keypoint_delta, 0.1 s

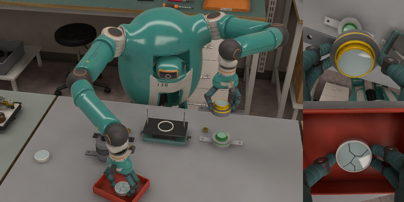R -116 1030 906, 1 100 0, 88 -1 -47, 50, tips 0 -34 146, 12 33 147, -12 32 147. L 245 875 1151, -1 100 1, -99 -1 -12, 62, tips 0 42 145, 12 -38 147, -12 -36 147. Base. Camera 1051, -1 59 80, 100 2 0

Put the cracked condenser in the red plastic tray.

R499487500495500503505500498t500497500i500504500m500504500 L500499500515500502485500498t500471494i500523495m500523495 B500500500
